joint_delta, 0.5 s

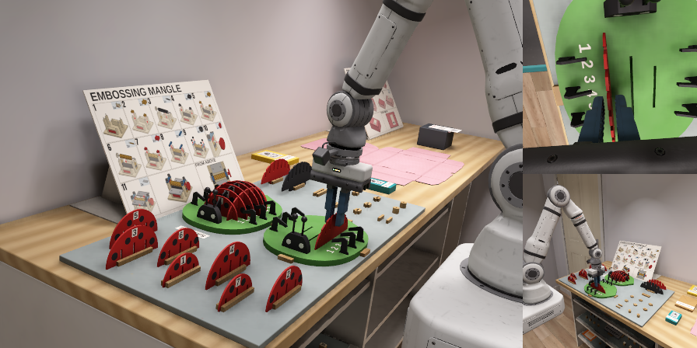R joints 16 22 134 0 24 73, 415 -101 69, 0 0 -100, 100 1 0, 12. Torso joints 540. Base. Camera -6 884 459, 50 -82 -28, -83 -54 10

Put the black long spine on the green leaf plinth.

R523472444491584485527 B500500500
